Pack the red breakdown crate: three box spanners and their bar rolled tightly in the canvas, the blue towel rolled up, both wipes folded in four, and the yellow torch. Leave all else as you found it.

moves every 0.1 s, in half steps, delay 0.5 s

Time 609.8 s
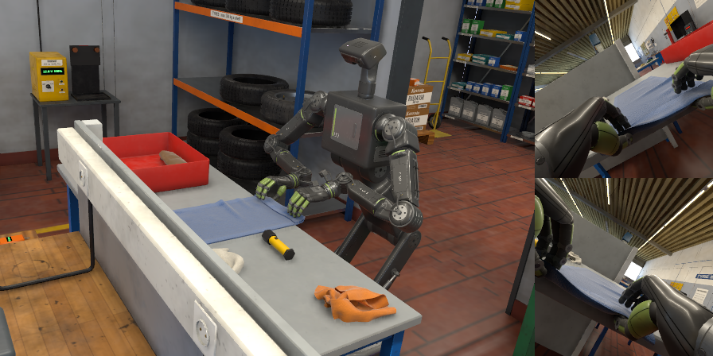C521 R518704718448567446443426463021t516531623i521567625m504567624r488565622l472567609e527681823 L543701688447584486572553546004t515463624i521444625m504444625r488448622l472447609e633678645

R501498502503500497500t500504500i500494500m500495500r500494500l500496500
R505494503505502491500t500505500i500494500m500495500r500494500l500496500
R508492506507502487500m500495500r500494500l500496500
R511490507509500485500t500505500i500493500m500494500r500493499l500496500
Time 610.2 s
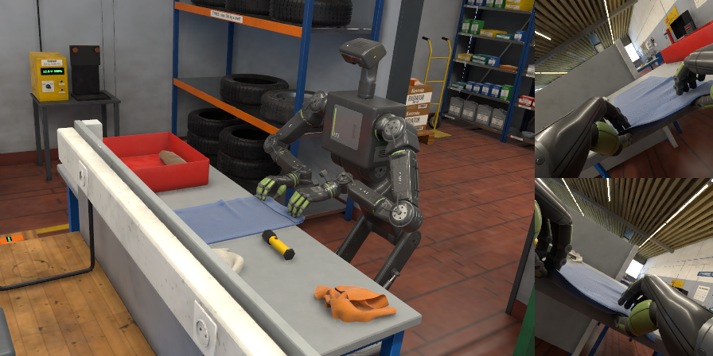C521 R518704718450569447441428462017t515532624i521564625m504565625r488562622l472565609e527681823 L543701688447584486572553546004t515463624i521444625m504444625r488448622l472447609e633678645

R511490507510498484500t500507500i500491499m500494500r500493499l501495500
R511488507510500484500t500508499i500490498m500494499r500493499
R508488506510500487500t500504499m500493499l500495500
R508492504507500489500i499495498m500492498l500496500
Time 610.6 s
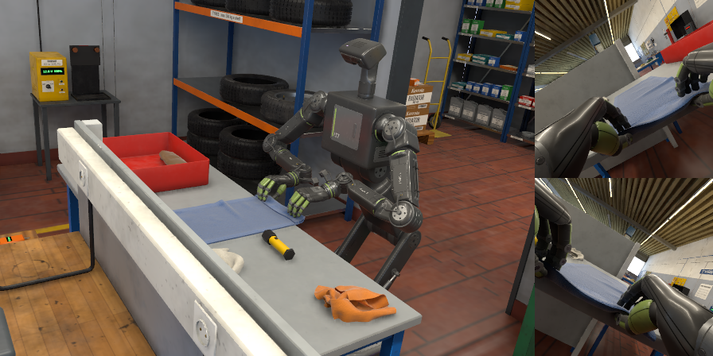C521 R519704719453572449438432461009t515535625i521559626m504559626r487556622l472560609e526680823 L543701688447584486572553546004t515463624i521444625m504444625r488448622l472447609e633678645

Rt500512496i499492497m501496498l500495500
R503498500500500500500t501520494i498489496m501496497
Rt502526491i498485494m501495496
hold
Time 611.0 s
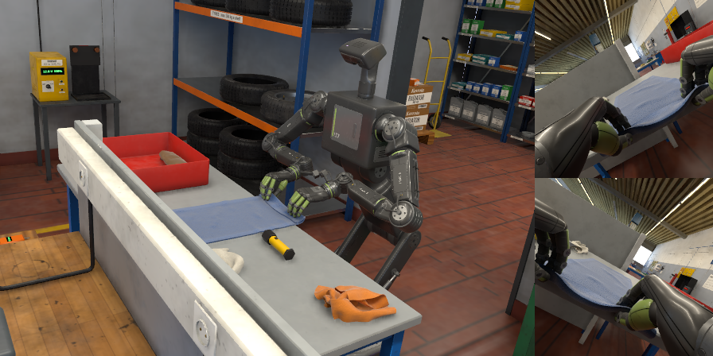C521 R521703720461580454432441457005t515535626i522555627m504555627r487550622l472555609e525679823 L543701688447584486572553546004t515463624i521444625m504444625r488448622l472447609e633678645

hold
R496494498508500488500 L495494497508500488500
R491492495515500475500 L489490493517500476500
R489490493519500469500e469480474 L488488492519500469500
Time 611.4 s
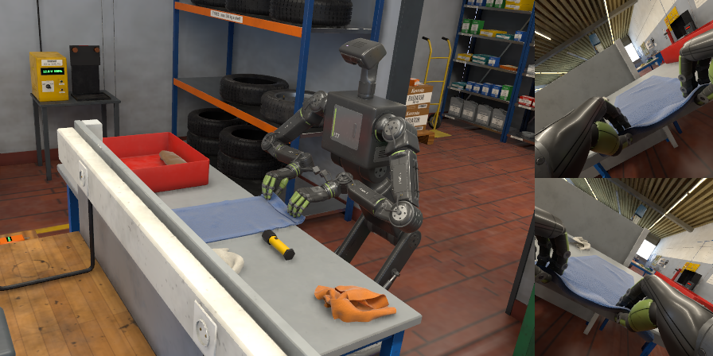C521 R522702721466584457428447455003t515535626i522554627m504553626r487547622l472549609e524679822 L543701688447584486572553546004t515463624i521444625m504444625r488448622l472447609e633678645

R491490495520500471500e467480472 L488488492519500469500
R491490495520500471500e469482471 L487488493519500469500
R492494494520500471500e472484471 L488492492517500470500
R489494493519500472500e474482472 L489492493519500472500
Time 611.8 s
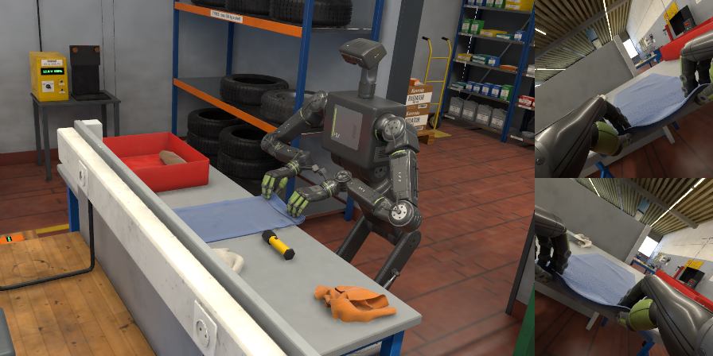C521 R522702721468586459427451453002t514536626i520555627m504553626r487547622l473549609e523679821 L543701688450586488573549547004t515463624i521444625m504444625r488448622l472447609e632678645

R489494493517500470500e476482473 L488494492520500471500
R489496493519500469500 L488494492519502469500
R489496493520500471500 L487494493517502470500
R488496492519498472500 L487496493517500470500
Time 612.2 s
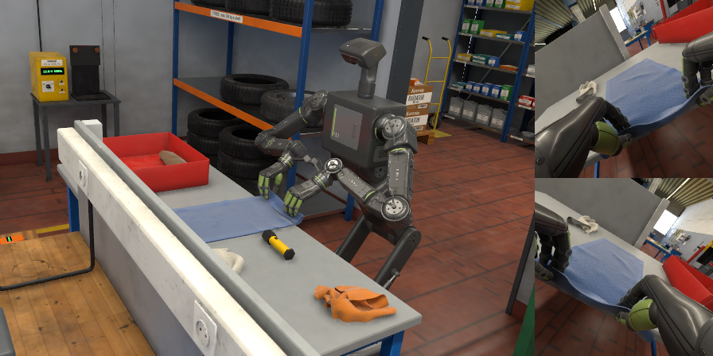C521 R520701720489595472418476448002t514536626i520554627m504553626r487547622l473549609e517675816 L540699686471596502582524553004t515463624i521444625m504444625r488448622l472447609e624674642

R488498492517500470500 L488498492519500472500
R488498492517500470500 L488498492519500472500
R491500492519500472500 L488500492519500472500
R488500492519500472500 L485502491519500472500
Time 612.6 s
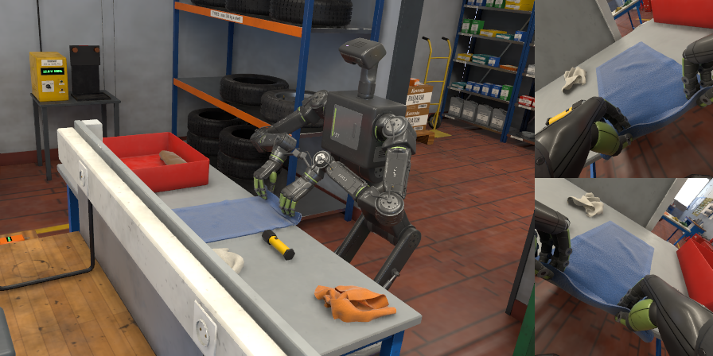C521 R518700719513598488415505447002t514536626i520554626m504553626r487547622l473549609e512671809 L538698685495598517584495554004t515463624i521444625m504444625r488448622l472447609e617670640

R488502492519500472500 L485504491516500472500
R487502493517500473500 L487502493516500472500e464486506
R489502493515500477500i500486495 L489502493515500477500t500493498m500502500
R493498495505500493500t502519493i500490496m500497498r500503500l500503501 L493500495505500493500t500495498m500501500r500499500l500498500
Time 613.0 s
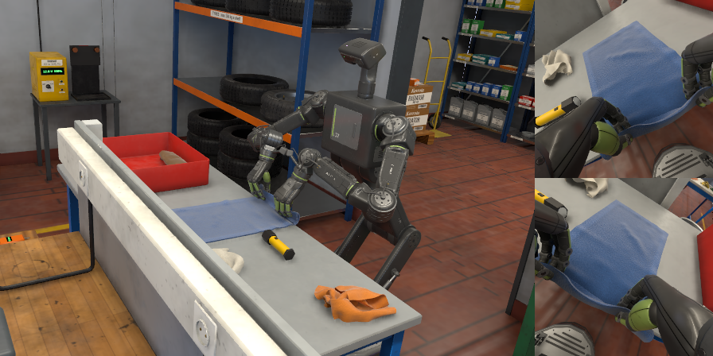C521 R516700717535594501420530449002t514536626i520554626m504552626r487547622l473549609e508669803 L535698683516594531580469551004t515463624i521444625m504444625r488448622l472447609e610667640

R497496497495500509500t501509497i501498498m500501499r500507500l499507501 L497498497495500509500t500500499i500499500m500498500r500494500l500494500
R500494500488500517500t501499498i500506499m500507500r500509500l500511500 L500496500488500517500t500503500i500497500m500496500r500492500l501494500
R500496500487500519500t501501499m501504500l499510500 L500496500488500517500t500506501i500493501m500493501r500492500l500491500
R497498500488500517500t501495499i500509499m501509500r500510500l500510500 L497498500490500516500r500493500l500493500
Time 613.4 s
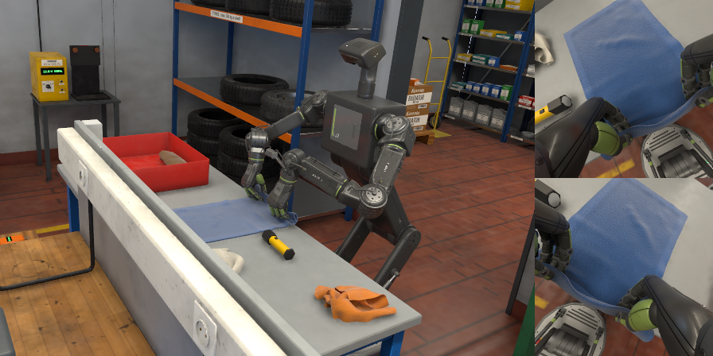C521 R514700715553583513428553455002t514535626i520553626m504552625r487547622l473549609e507667795 L533698682535583543571447546004t515463624i521444625m504444625r488448622l472447609e602665641

R495498497490500516500t500495499m500506500r500508500l500507500 L496500498490500516500t500506500i500494500m500494500r500493500l500492500
R495496497491500515500t500492500i500507500m500507500r500509500l501507500 L497498497491500515500
R495496497493500513500m500504500r500507500l501505500 L497496497492500512500t500504500i500496500m500496500r500496500l500496500
R495498497493500511500t500495500i500503500m500505500r500506500l500505500 L495498497493500511500t500504500i500496500m500496500r500496500l500496500
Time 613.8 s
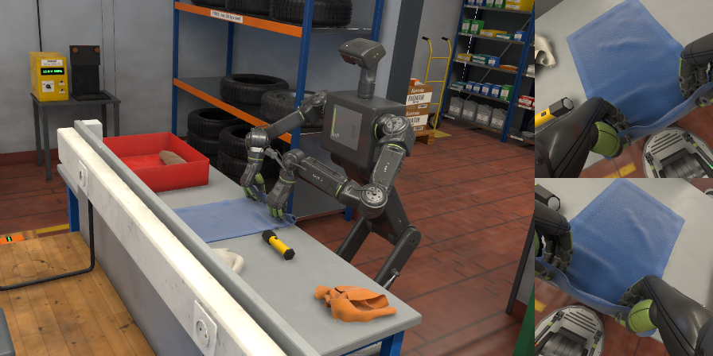C521 R513700715548587510425547453006t515535625i521557626m504557625r487554622l472557609e506667795 L532698681530587540574453547008t515464624i521442625m504442625r488442622l473441609e602665641

R495498497494500508500t500495500i500504500m500506500r500506500l500506500 L495500497495500509500t500506500i500494500m500495500r500494500l500494500
R495498497495500509500i500504500 L495498497496500508500
R493500495493500511500t500495500i500505500m500505500r500505500l500505500 L493498495495500509500t500505500i500495500m500495500r500495500l500495500
R493500495492500512500 L493500495492498512500
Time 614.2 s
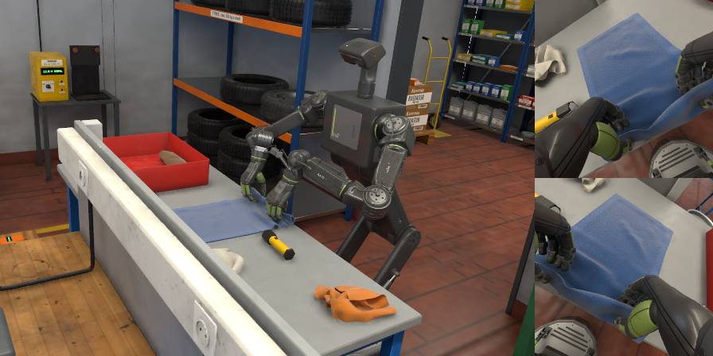C521 R511700714538593503421534449020t515529624i521565625m504564625r487564622l472566610e507667798 L530699680520592533579465550021t515471624i521436625m504435625r488435622l473433609e605665640

R492500496490500513500m500501500r500502500e500498513 L492500496491498515500i500499500m500498500r500499500
R492498496488500517500 L492502496490500519500
R493500495490500519500 L493502495486500521500
R497500497492500512500 L497500497490500513500
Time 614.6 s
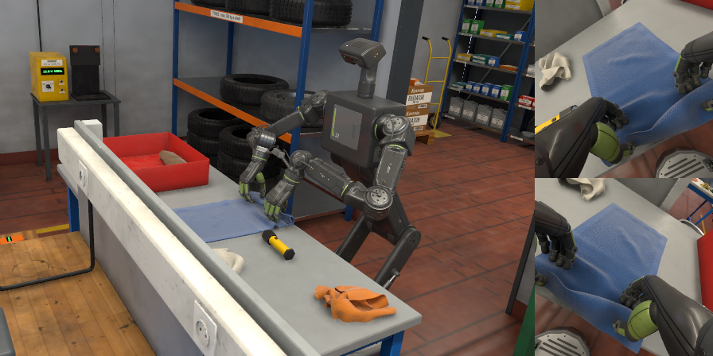C521 R509700712531595499419526448031t515524624i521570625m504570625r487570622l473573610e507668799 L528699679514595529581472551032t515477624i521430625m504430625r488429622l472427609e606666640

L500498500497500505500
hold
hold
L504498502492500512500
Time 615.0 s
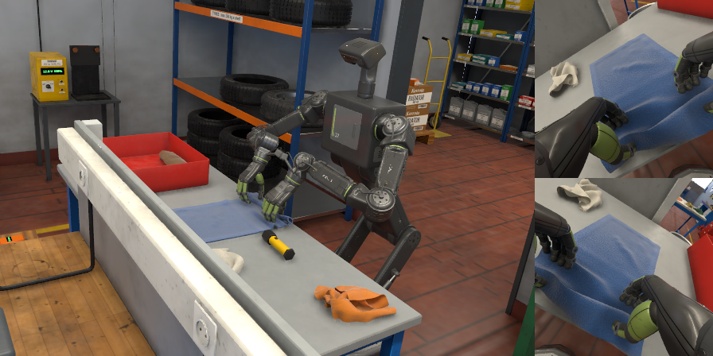C521 R506700711520598492416512446036t515521624i521572625m504572625r487573622l472575610e508668802 L526699677502598522583487553037t515479624i521428625m504427625r488427622l472425609e608667640

L505494503483500524500i500499500
L507494505481500528500
L507498502483500527500m500499500r500499500
L505502503485500525500e530512502
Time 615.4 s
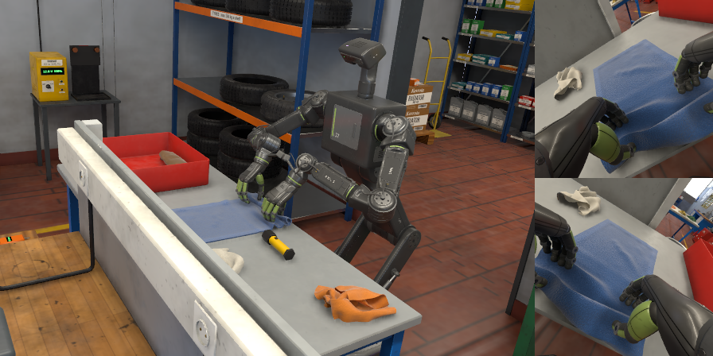C521 R506701710516598489416508446036t515521624i521572625m504572625r487573622l472575610e508669803 L525699677497598519584492554037t515479624i521428625m504427625r488427622l472425609e610668640

L505504503485500525500t500501500l500499500
L505506503486500524500
L505508503488500520500
L508504506491500515500
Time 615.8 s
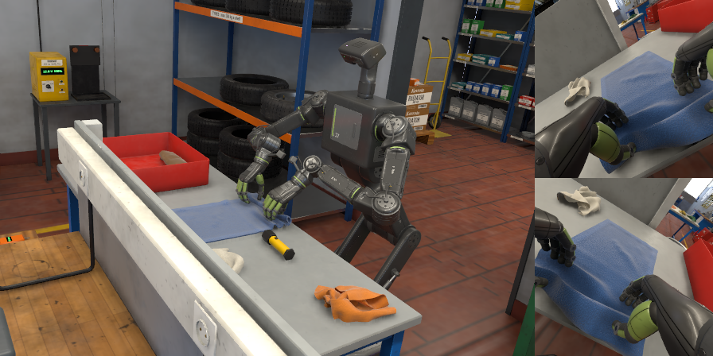C521 R506700710516598489416508446036t515521624i521572625m504572625r487573622l472575610e508669803 L525699677481598508584512554037t515479624i521427625m504427625r488427622l472425609e614670640

L511502507t500502500i500499500r500499500
R500498500 L511502507498500504500
L512500508
L512498508497500503500t500502500
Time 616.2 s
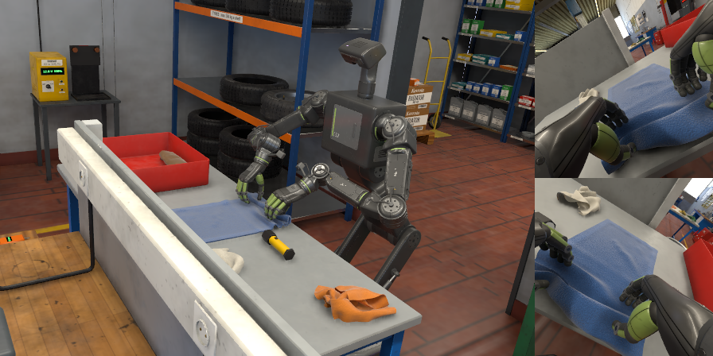C521 R506701710516598489416508446036t515521624i521572625m504572625r487573622l472575610e508668803 L526700677464593497580533551038t515479624i521427625m504427625r488426622l472424609e621673641

L513498507497500503500m500499500l500499500
L513498507
L512498508500500503500t500499500
Lt500499500
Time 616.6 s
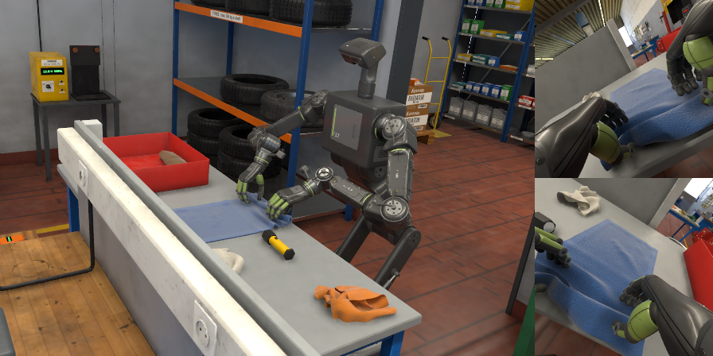C521 R506701710516598489416508446036t515521624i521572625m504572625r487573622l472575610e508668803 L527700678458591494578539550039t515480624i521426625m504427625r488426622l472424609e624675643

hold
hold
R501500502497500505500 L505498503492500512500t500499500r500505500l500506500e508504501
R503500503495500509500 L509498505483498524500t500494500i500502500m500501500
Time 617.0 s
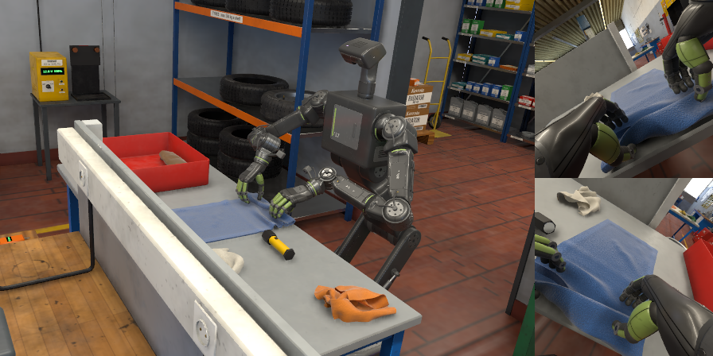C521 R506700710516598489416508446036t515521624i521572625m504572625r487573622l472575610e508668803 L530700680457590493577541549041t515481624i521426625m504426625r488425622l472423609e626676643

R505500503493500511500 L512500508483500527500t500496500i500504500m500505500l500504500
R504500502495500509500 L512500508486500524500t500496500i500504500r500505500l500504500
R503500500496500508500 L509502505488500520500t500496500i500504500m500505500
R503500500497500505500 L507502505488500517500i500504500m500505500r500505500l500505500
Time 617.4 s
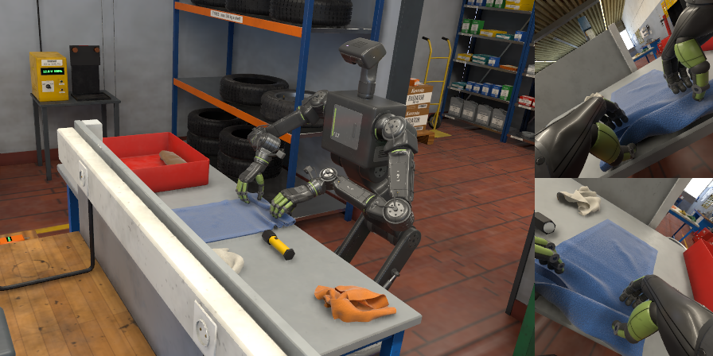C521 R506700710516598489416508446036t515521624i521572625m504572625r487573622l472575610e508668803 L530700680455589492576543549040t515480624i521426625m504426625r488425622l472423609e626676644

R501500502497500503500 L505502503492500512500t500496500i500504500m500505500
R501500502 L504502505495500509500t500496500i500504500m500505500r500505500l500505500
R501500502498502501500 L505504503496500508500t500496500i500504500m500505500
L504504502497500505500t500496500i500504500m500505500r500505500l500505500
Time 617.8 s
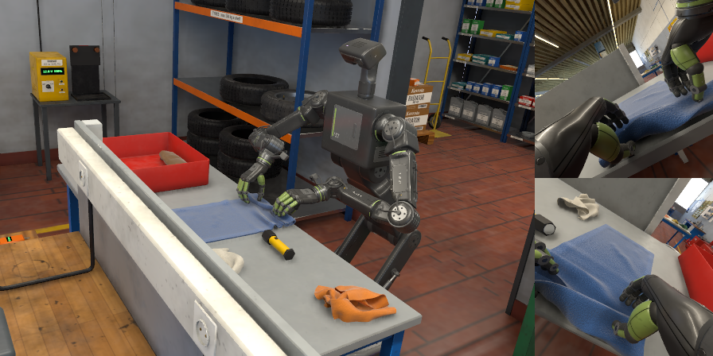C521 R506701710509598485416499446036t515521624i521572625m504572625r487573622l472575610e509670805 L532700681440578482566561543032t515476624i521430625m504430625r488432622l472430609e632679646

L504502502497500505500t500496500i500504500m500505500
L503502503497500505500t500496500i500504500m500505500r500503500l501504500
Lt500496500i500504500
Rt500501501 L501498502502500499500t500496500i500505500m500503500r500502500
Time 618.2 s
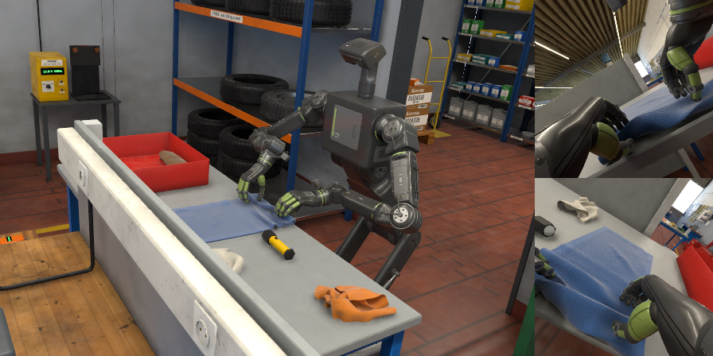C521 R506701710507598483416497446036t515521624i521572625m504572625r487573622l472575610e510670806 L532700681433571478561569539022t515471624i521434625m504436625r488437622l472435609e634681648

L503498500t500498500i500501500m500501500r500505500l500504500
L503498500500500497500t500491498i499504499m500503499r500506500l500505500
L503498500502500496500t501485495i499507497m500505498l500505500
Lt501483494i499509497m500506498e493494495
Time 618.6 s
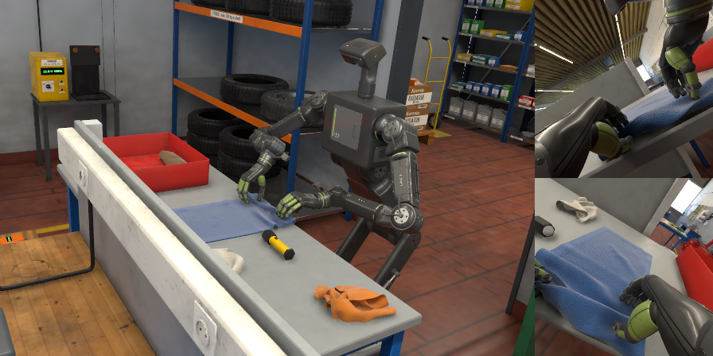C521 R506701710507598483415496447036t515521624i521572625m504572625r487573622l472575610e510671806 L533701682430568476558573537012t516467624i521439625m504442625r488441622l472440609e636682649

L500498500502500499500r500502500l500502500
Rt500500499 L501498502502500496500
L507498505503500495500t502485494m500505498
L513496507503500495500i500509497
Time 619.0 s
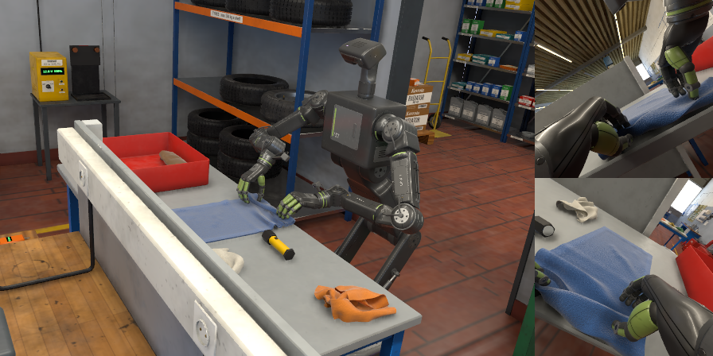C521 R506701710507598483415496447036t515521625i521572625m504572625r487573622l472575610e510671806 L533701682432569477559571538005t515463624i521442625m504444625r488446622l472444609e636682649

L516498510503500495500
L516496510503500495500
L515498509505500493500
L515498509505500493500t502484494
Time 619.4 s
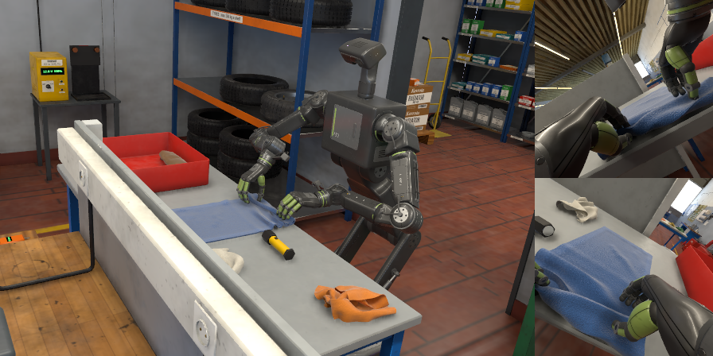C521 R506701710507598483415496447036t515521625i521572625m504572625r487573622l472575610e510670806 L533701682433571478561569539003t515462624i521443625m504445625r488449622l472447609e635681648

L515498509502500493500
L515496509502500493500m500505498
L516496510505500493500l500501500
L515498509503500495500
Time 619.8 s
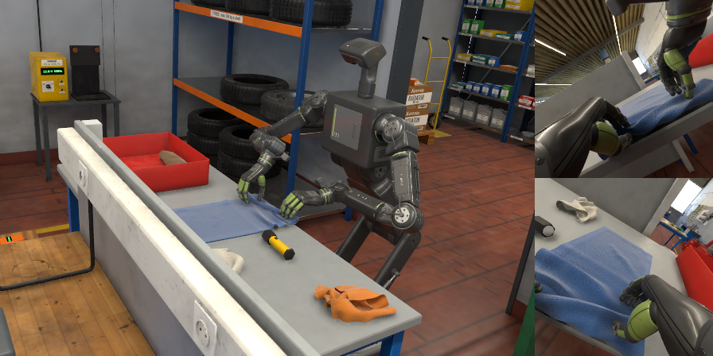C521 R506701710507598483415496447036t515521624i521572625m504572625r487573622l472575610e510671806 L536701684436575480564565541003t515462624i521443625m504445625r488449622l472447609e636681648

L509498505
Lm501505498r500501500
hold
hold
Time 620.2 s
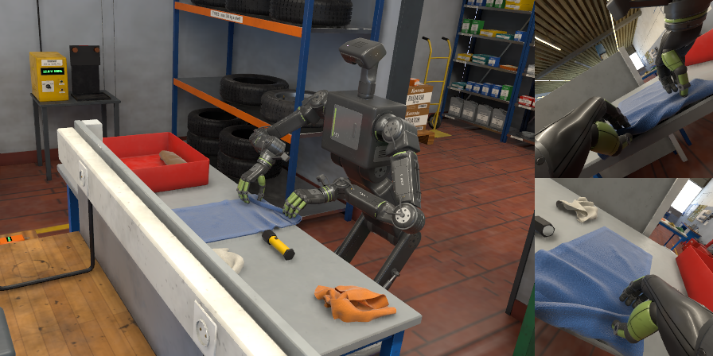C521 R506701710507598483415496447036t515521624i521572625m504572625r487573622l472575610e510671806 L539701685440578482567561542003t515462624i521443625m504445625r488449622l472447609e637681648

L499496498508500488500
L496492498515500475500e470488486
L495490497519500469500
L495492497519500469500
L496492498520500471500
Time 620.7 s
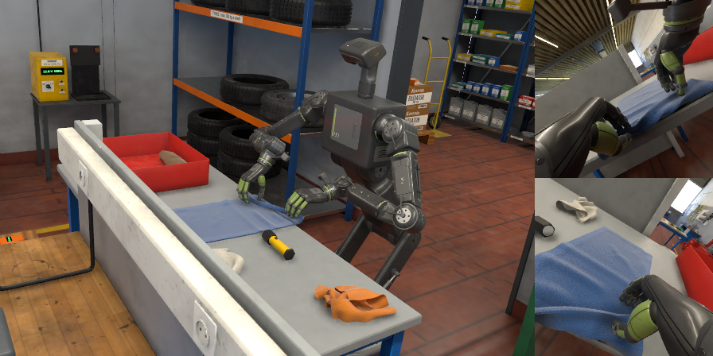C521 R506701710507598483415496447036t516521624i521572625m504572625r487573622l472575610e510671806 L541701686442580483568559543003t515462624i521443625m504445625r488449622l472448609e637681648

L495492497519500472500
L493492495517500470500
Rt499500501 L492494496519500469500e459482487
L491494495519500469500e459480487
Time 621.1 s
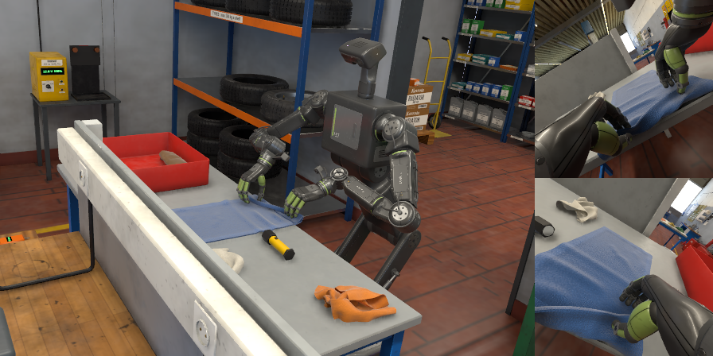C521 R506701710507598483415496447036t516521624i521572625m504572625r487573622l472575610e510670806 L540700686457590493577541549003t515462624i521444625m504445625r488450622l472448609e632679646

L491494495519500469500
Rt498500500 L491496495520502471500
L489496493519502472500
L489496493517500470500
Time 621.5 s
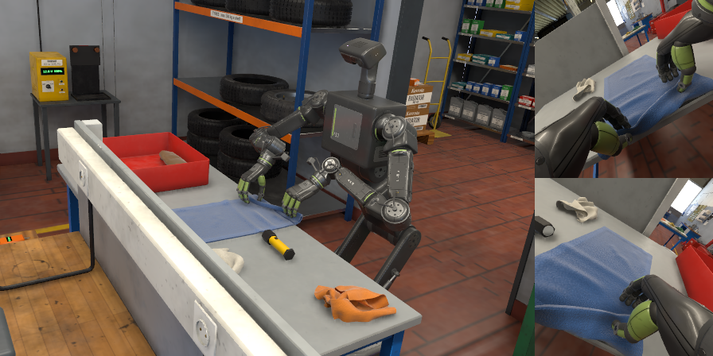C521 R506701710506598483415496447036t516521624i521572625m504572625r487573622l472575610e510670806 L539699685478597506583516553003t515462624i521444625m504446625r488450622l472448609e625677644

L488498494517500470500
L489498493519500472500
Rt499499499 L489500493517500473500
L489500493517500473500
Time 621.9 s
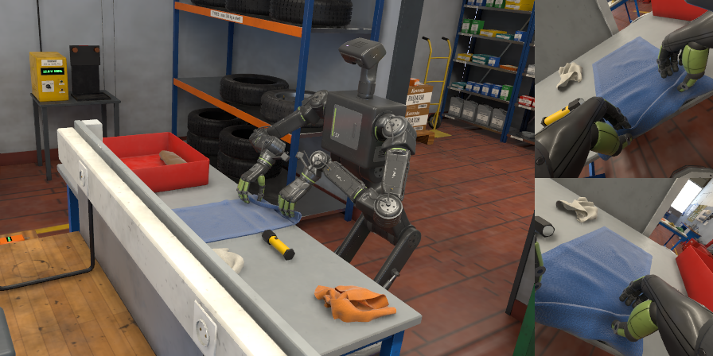C521 R506701710507598483415496447036t515522625i521572625m504572625r487573622l472575610e510670806 L537699684500598521584489553003t515462624i521444625m504446625r488450622l472448609e616673642

L489502493517500473500
L489502493517500473500
L491502495514500476500e467480501
L495500497509500485500e479480496
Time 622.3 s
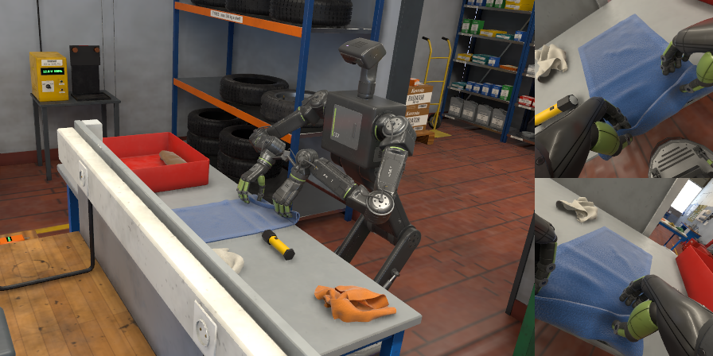C521 R506701710507598483415496447036t515522625i521572625m504572625r487573622l472575610e510670806 L536698683521592534578464550003t515462624i521444625m504446625r488450622l472448609e609670643

hold
hold
hold
Rt500500501
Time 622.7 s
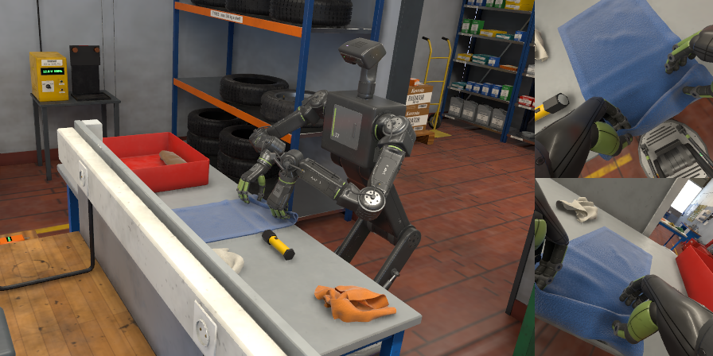C521 R506701710506598483415496447036t515521624i521572625m504572625r487573622l472575610e510670806 L534699682539580545569442544003t515462624i521444625m504446625r488450622l472448609e601669645

hold
L496498498498500504500
L489496493495500507500
L488496492494500508500
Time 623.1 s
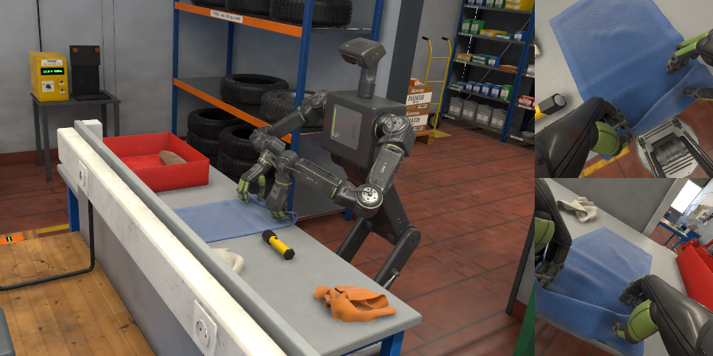C521 R506701710506598483415496447036t515521624i521572625m504572625r487573622l472575610e510670806 L533699682542577547566438542003t515462624i521444625m504446625r488450622l472448609e599666644

L488498492493500511500
L489500493494500512500
L492500494493500513500
L495498497491500515500t501488496i499505498m500503499r500498500l500498500
L499498498488500517500t500497499i499500500m500498500r500493500l500495500
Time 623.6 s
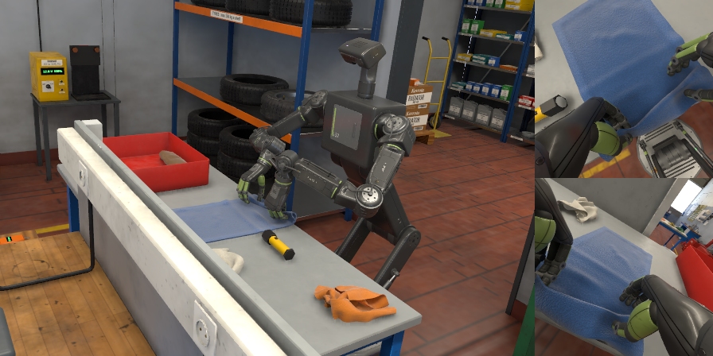C521 R506701710507598483415496447036t515521625i521572625m504572625r487573622l472575610e510670806 L532699681540579546568441543003t515462624i521444625m504446625r488450622l472448609e599666644

Rt500500499 L500498500488500517500t500503500i500497500m500495500l500491500
L500498500488500517500t500507500i500494500m500492500r500493499l500489500
L500498500488500520500t500508500i501494500m500492500r500492500
L500498500488500520500t500508500i500494500m500494500r500492500l500493500
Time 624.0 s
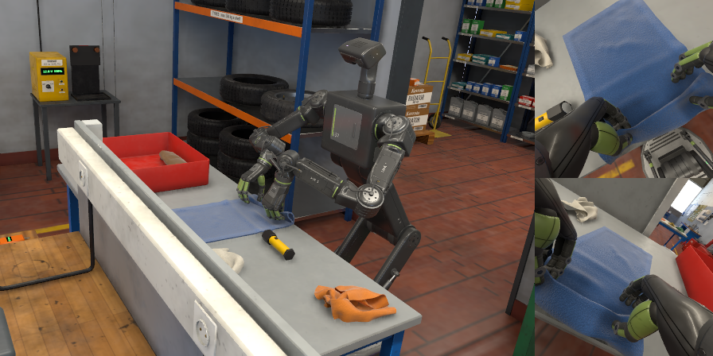C521 R506701710507598483415496447036t515521625i521572625m504572625r487573622l472575610e510670806 L529699679533585542573449546002t515462624i521444625m504446625r488450622l472448609e600666643

L500498500488500520500i500496500m500496500r500493500l500495500
L500500500486500521500t500505500i500495500m500495500r500493500l500494500
L500500500486498521500
Rt500500501 L500500500486498521500t500505500i500494500m500495500r500494500l500494500
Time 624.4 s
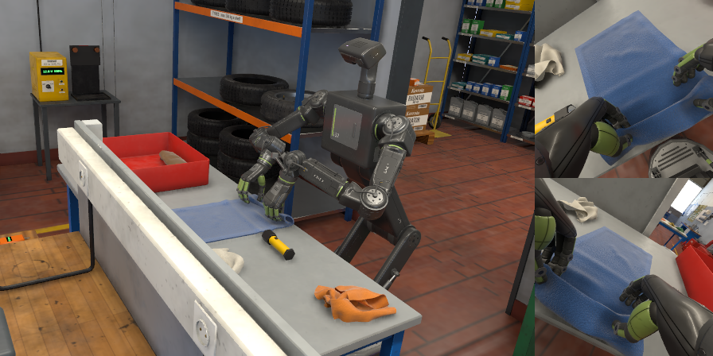C521 R506701710507598483415496447036t515521624i521572625m504572625r487573622l472575610e510670806 L528699678522591534578463550009t515465624i521441625m504441625r488443622l472440609e603667642

L500502500486500521500l500496500
L502500499488500520500
L503500500493500513500m500499500
hold
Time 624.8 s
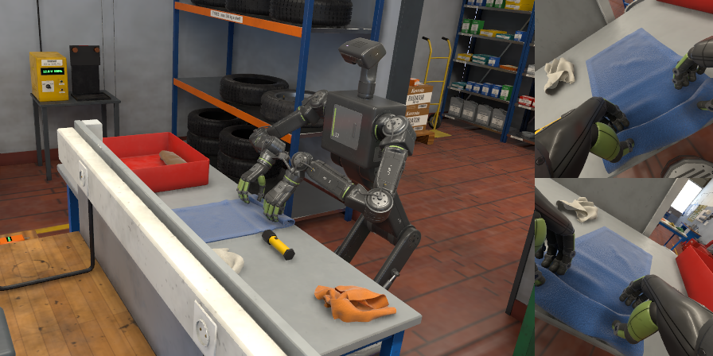C521 R506701710507598483415496447036t515521624i521572625m504572625r487573622l472575610e510670806 L527700678507597525583481553023t515472624i521434625m504434625r488434621l472432609e608669642

hold
hold
R501494502494500512500i500499500 L500494500492500512500t500501501m500499500
R500492500488500520500 L500490500485500523500l500499500
